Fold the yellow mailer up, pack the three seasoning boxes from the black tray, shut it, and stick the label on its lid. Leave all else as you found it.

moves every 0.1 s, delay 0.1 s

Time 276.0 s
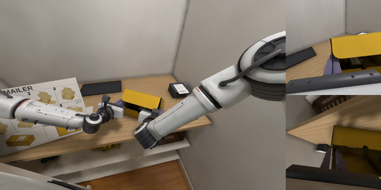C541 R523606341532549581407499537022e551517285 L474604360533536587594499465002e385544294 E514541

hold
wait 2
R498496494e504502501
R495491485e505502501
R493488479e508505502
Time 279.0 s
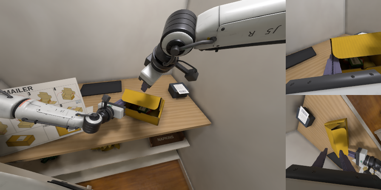C541 R504566342482585550439530427050e580496271 L474604360533536587594499465002e385544295 E514541

R498519504493485493500
R499525503494484494500e495517512
R499531501494484494500
R499530502496489496500
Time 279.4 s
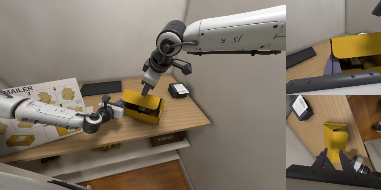C541 R503577343480591536461527412050e578504277 L474604360533536587594499465002e385544295 E514541

R497525505
R496521507500499500500
R495520508
R497515506
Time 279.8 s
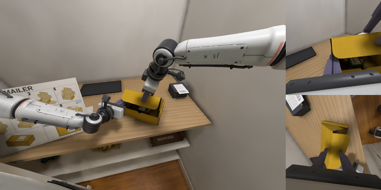C541 R501587346480592534465526410050e575510280 L473604360533536587594499465002e385544295 E514541

R498507503
hold
hold
L501498500500500500518
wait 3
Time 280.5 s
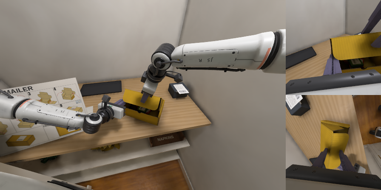C541 R501588346480592534465526410050e574511281 L473604360533536587594499465002e385545295 E514541

hold
hold
R499504499
hold
L501498499500498500500
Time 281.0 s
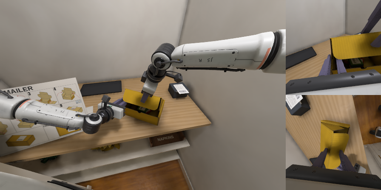C541 R501588346480592534465526410050e574511281 L473604360533536587594499465020e385545295 E514541

L500496495500491500500
L497494489499485500500
L494490481500484500500
L488487479500485499500e517504512
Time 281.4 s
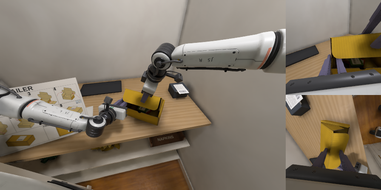C541 R501588346480592534465526410050e574511281 L472603357519536591598499479020e392548300 E514541

L480488492500484499500
L474490505499483500540
L475488510497487498540
L481485508494492496540
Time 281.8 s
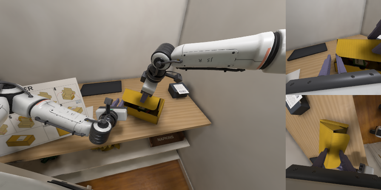C541 R500588346479592534465526410050e574511281 L463598354499537593600498502021e393547301 E514541

L483484506493494496540
L485482507493494496532
L482478508490493494500
Re500500500 L479473509488492493500e484477486
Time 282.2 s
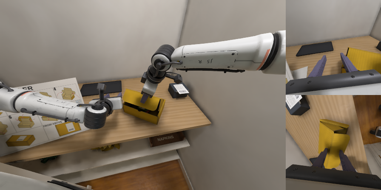C541 R501589346480592534465526410050e574511281 L456590357492547588599492513081e386540296 E514541

L481471508487491492500
L486472506487491492500
L490474505486492491500
L495477504486492491500
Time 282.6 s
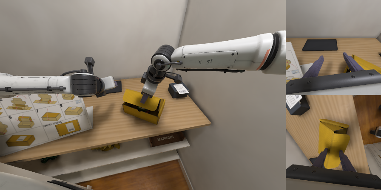C541 R501589346480592534465526410050e574511281 L448578361488565575595484528084e383532292 E514541

L500480502486492491500
L505483501486493491500
L509488501487493490500
L512493501487492490500
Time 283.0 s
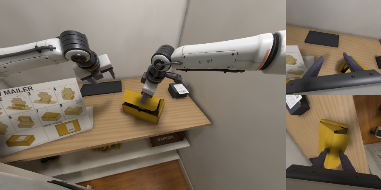C541 R501589346480592534465526410050e574511281 L449569362492581558588478543084e387527295 E514541

L515498501487492491500
L517503502487492491500e516494512
L518509504487492490500
L518513505488491490500
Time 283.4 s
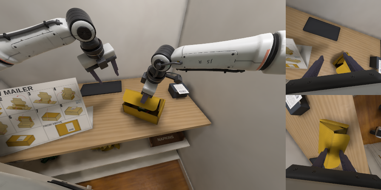C541 R501589346480592534465526410050e574511281 L456569362498592540578476558084e394525301 E514541

L517518506488490491500
L515521508488490492500
L513524509488490492500
L511526509488490492500
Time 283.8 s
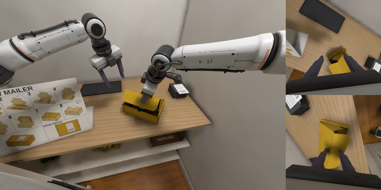C541 R501589346480592534465526410050e574511281 L463577365506597521565480573084e402529306 E514541

L509527509489490492500
L507528510489490493500
L503529509488489493500
L498529507488489493500
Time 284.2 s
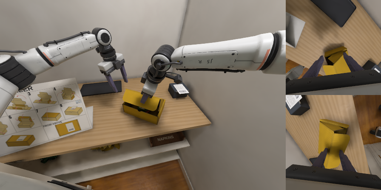C541 R501589346480592534465526410050e574511281 L467589370516599504550488586084e409535310 E514541

L492525503489490494500e504511503
L489519499490492494500
L491511498494495496500
L495505499498498499500
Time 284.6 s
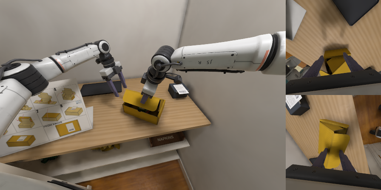C541 R501589346480592534465526410050e574511281 L463600370525596491537499593084e410540311 E514541

L499501499500499500500
hold
L500500500500500500500
L500500501
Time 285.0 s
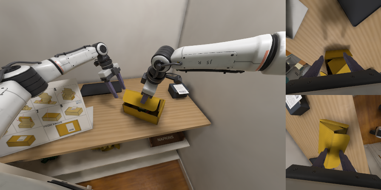C541 R501589346480592534465526410050e574511281 L463601370526596490536500593084e409540311 E514541

hold
L502502501
L510508502500502500500
L518515504500503500500
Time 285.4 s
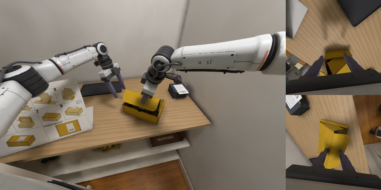C541 R501589346480592534465526410050e574511281 L463601370526596490536500593084e411541311 E514541

L521518506500503500500
L519517505500503500500
L513514502
L506512500
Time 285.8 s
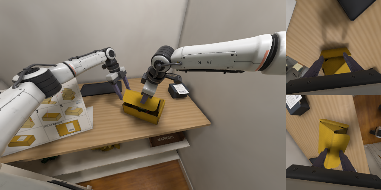C541 R501589346480592534465526410050e574511281 L472609372525596488541500591084e419544314 E514541

L503511499
L503509499
L502508499
hold
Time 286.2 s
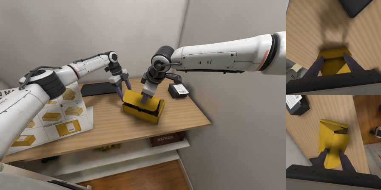C541 R501589346480592534465526410050e575511281 L473612372526596489541500591084e420546314 E514541

hold
R500505505504502498490
R500510509509503496500
R500512512510503496500
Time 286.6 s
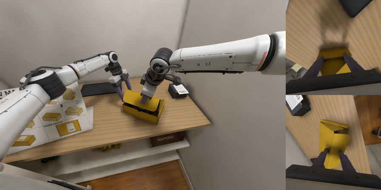C541 R501591348483590541464533413049e572510281 L473612372526596489541500591084e420546314 E514541

R501512511510503496500
R500514507511503495500
R499515501510501495500
R498515498509500496500
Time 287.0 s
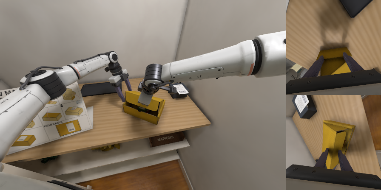C541 R501596350491583555464549420041e566508281 L473612372526596489541500591084e420546314 E514541

R498515498507500498500
R499510500503500499500
hold
hold
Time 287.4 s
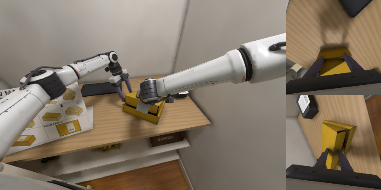C541 R500600349493579560465555424041e564508282 L473612372526596489541500591084e420546314 E514541

R500509502503501498500
R499515502505501497507
R498512500499501501500
R498507497491500505500
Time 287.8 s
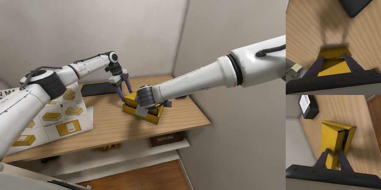C541 R500603348496578562465557426041e561510283 L473612372526596489541500591084e420546314 E514541

R497504496488500506500
R496505494487500506509e509505500
R494511491488500506500
R493517489489499505500
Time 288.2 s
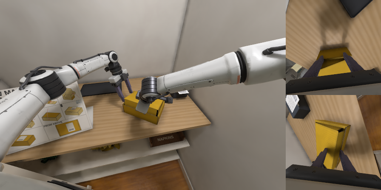C541 R498605345489587548461541417052e565511283 L473611372526596489541500591084e420545314 E514541

R495519490491499504500
R496519493494500503500
R498514496
R499509498
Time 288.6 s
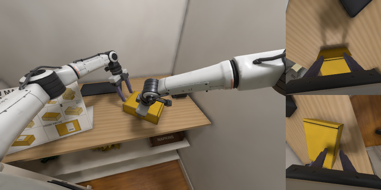C541 R496612342485590540460532414052e566517285 L473611372526596488541500591084e420545314 E514541

R500505500
hold
hold
R500489500
R500474500
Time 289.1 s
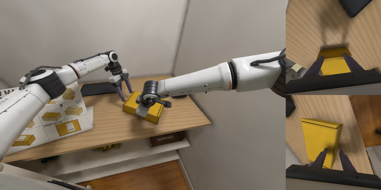C541 R496612342485590540460532414052e566516284 L473611372526596489541500591084e420545314 E514541

R501461502
R501456503499500500476
R505453509
R508452514e507483491
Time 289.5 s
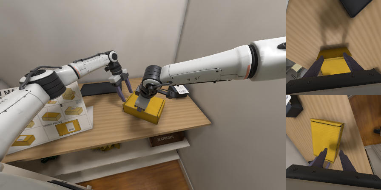C541 R497594342485590540460531414052e570508281 L473611372526596489541500591084e420545314 E514541

R510452516e505484492
R510452517500500500500e504487493
R510452517e501489494
R511452517e498490494
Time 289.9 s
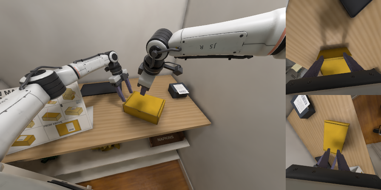C541 R501573349484591540460531414028e571502278 L473611372526596489541500591084e420545314 E514541

R510452518e494490495 Le498499500
R510452517
R510452517
R509456516
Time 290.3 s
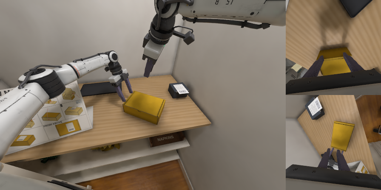C541 R506551356484591539460531414028e567498276 L473611372526596489541500591084e420544314 E514541

R506473510
R502492504
hold
hold
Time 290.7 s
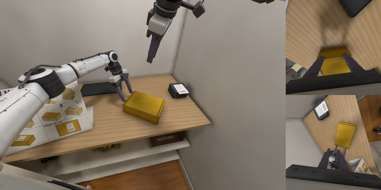C541 R508541359485591539460531414028e564497276 L473611372526596489541500591084e420544314 E514541

hold
hold
R500501502
R500502503
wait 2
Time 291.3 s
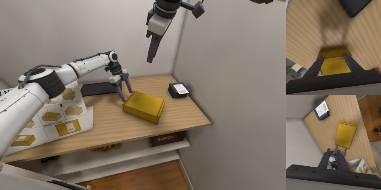C541 R508541360485591540460531414028e564497276 L473611372526596489541500591084e420544314 E514541

hold
L492495503
L483483507
L478473510
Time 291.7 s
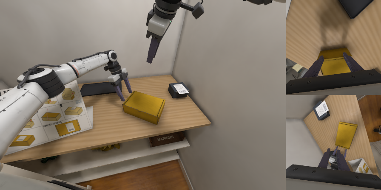C541 R508541360485591539460531414028e564497276 L469608373525596488541500591084e419543314 E514541

R500499499 L480470509
L488469506
L500470501501500500460
L522480493503500495460
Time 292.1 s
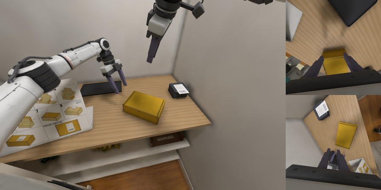C541 R508541359485591540460531414028e564497276 L465594376526596489541499591084e418537314 E514541

L541491485506499490460e478504494
L549496481507498488500e475507492
L550497479507499487460e480509492
L549498480508501487478
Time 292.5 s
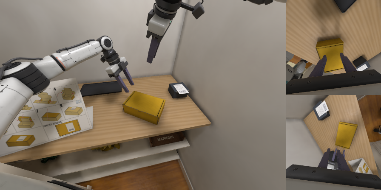C541 R508541359485591539460531414028e564497276 L484591368541591500538483591044e410539311 E514541

L549498481509502487500
L548497482510503487500
L545496485511503487500
L541494491512502487500
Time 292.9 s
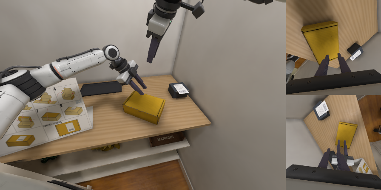C541 R508541359485591540460531414028e564497276 L505590361557581512536462585036e406544309 E514541

L538493496513502488500e499506499
L535491502513501488500
L533489506513500488500
L531488510513499489500
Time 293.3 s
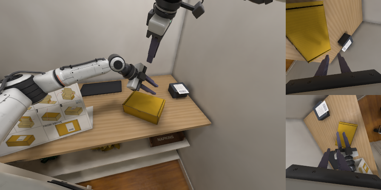C541 R508541359485591540460531414028e564497276 L521586361571566526529440575036e407548309 E514541

L530488513513498489500
L530489515513498488500
L530489516513497488500
L530491517513495489500
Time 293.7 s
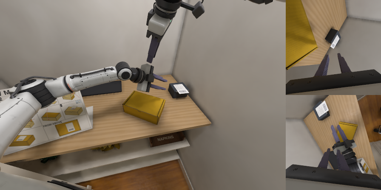C541 R508541359485591540460531414028e564497276 L535580367580546539515423562036e413553310 E514541

L531494516513494490500
L532499515513493490500
L532505514513491492500
L532515510511489495500e549565476
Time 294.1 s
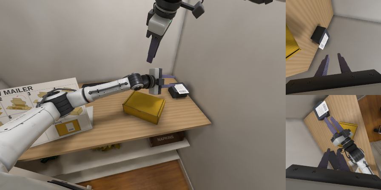C541 R508541359485591540460531414028e564497276 L549580373580526554498411546036e426570309 E514541

L529526506509486497500e558571461
L521539500506483502500e558562453
L514545494503482506500e555549448
R500500500 L508545490500484507500
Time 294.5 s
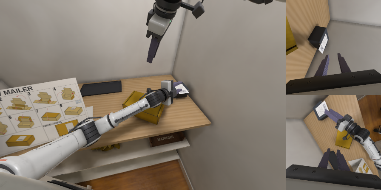C541 R508541359485591539460531414028e564497276 L560594373566521572491407536036e450595291 E514541

L503542489498486508500
L501527493498491506500
L500512497499496503500
L499505499
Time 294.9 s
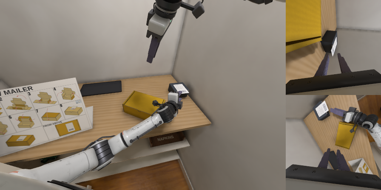C541 R508541360485591540460531414028e564497276 L561606370554527579493407537036e460601281 E514541

hold
hold
hold
L505502507
L510505515
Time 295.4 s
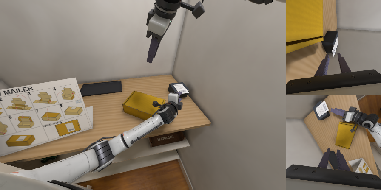C541 R508541360485591540460531414028e564497276 L561607370554528580494407537036e461600281 E514541

L512506518
L511506517500501500500
L510505517
L511506517e513484511
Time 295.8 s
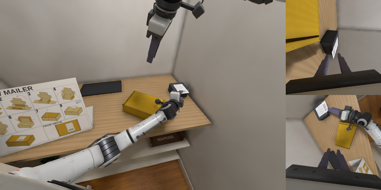C541 R508541360485591540460531414028e564497276 L566609378554528579494407537036e467595284 E514541

L511506517500501500500e514483511
L510505516
L506504509
L502501502
